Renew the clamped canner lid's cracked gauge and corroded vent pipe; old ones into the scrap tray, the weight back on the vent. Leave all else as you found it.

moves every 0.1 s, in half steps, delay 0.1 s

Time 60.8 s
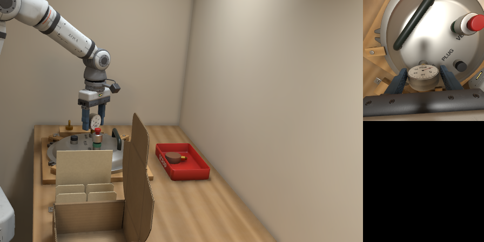C518 R436627597500600500452500412067e382526535

R500500500500500500460
R500500500500500500460
R500500500500500500460
R500498500500500500460
R500498500500500500490
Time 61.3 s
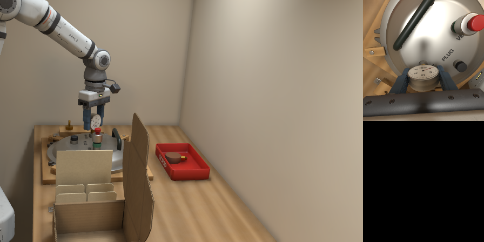C518 R436627597500600500452500412054e382526535

R500498500500500500490
R500498500500508500490
R500498500500544500500
R500498500501584498500
R500498500501604498500
R500498500500608497500
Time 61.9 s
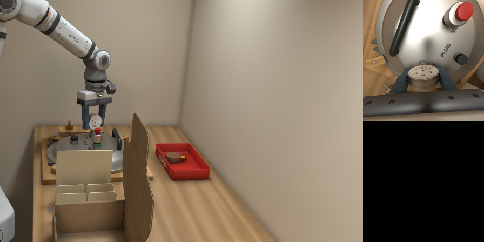C518 R436627597500600500422499438054e383526535

R500498500500608497500
R500500500500608497500
R500500500501608496500
R500500500500608494500
R500500500500608494500
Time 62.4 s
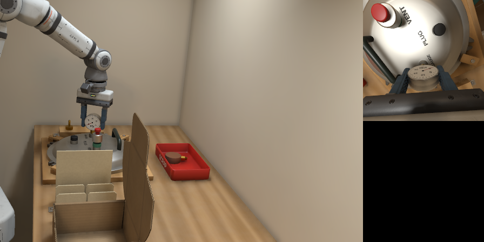C518 R436627597498600500402498521054e383526535

R500500500498608496500
R501500498497608495500
R501500498497608495500
R501500498495608496500
R501500498495608496500
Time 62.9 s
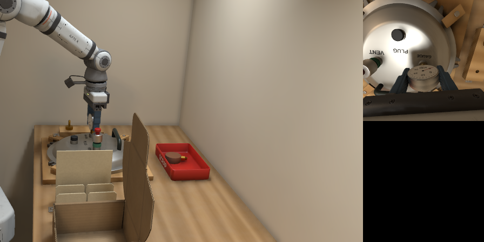C518 R436627597499600502472498596054e382526535

R501500498495608496500
R500500500496608499500
R500500500497610500500
R500500500497610500500
R500500500497608500500
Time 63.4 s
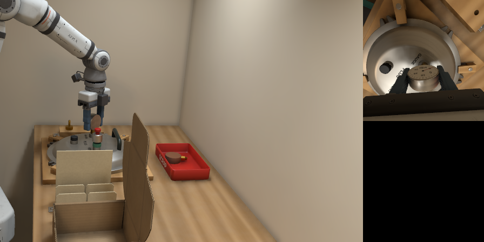C518 R436627597500600502564499576054e382526534

R500500500497608500500
R500500500497608500500
R500498500500608500500
R500498500500608500500
R500498500500602500500
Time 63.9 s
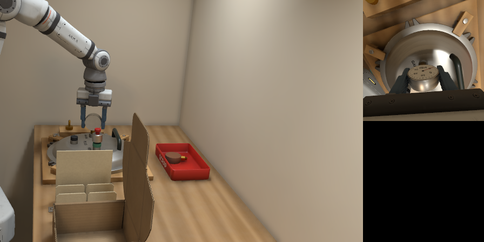C518 R436628597500600500599500489054e382526535

R500498500500566500500
hold
R500498500500504500500
hold
R500498500500500500513
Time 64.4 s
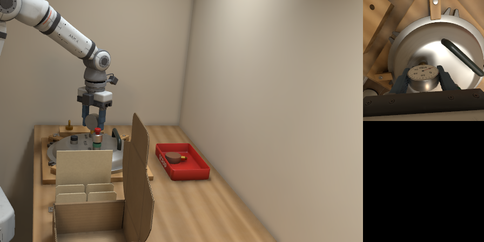C518 R436628597500600500588500452054e382526535

hold
hold
hold
R500500500500492500500
R500500500500456500500
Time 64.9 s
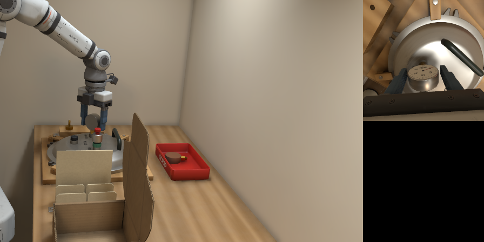C518 R436627597500600500589500454067e382526535

R500500500500418500500
R500500500500396500500
R500500500499392502500
R500500500499392502500
R500500500500392503500
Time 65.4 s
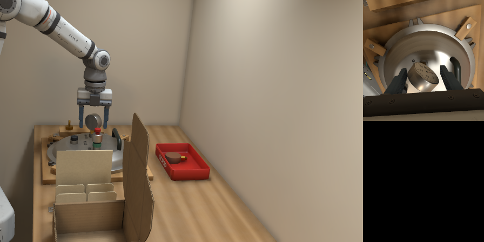C518 R436627597500600500592500538067e382526535

R498500499500392503500
R500500500499392502500
R500500500499392502500
R500500500500392503500
R500500500500392503500
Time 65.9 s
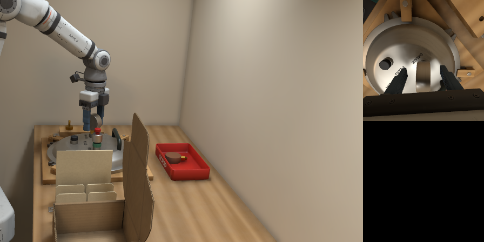C518 R436628597500600500520500598067e383526535

R500500500502392501500
R500498500500392500500
R501498498500392500500
R500500500499390502500
R500500500499390502500
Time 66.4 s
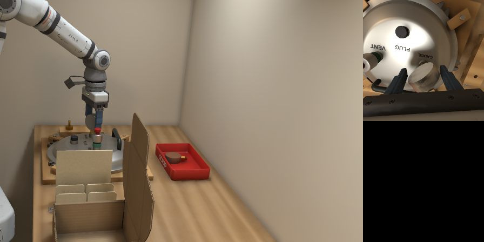C518 R436627597500600500429500571067e382526535

R500500500499392502500
R500500500500392503500
R500500500500392503500
R500500500500392500500
R498498499500392500500
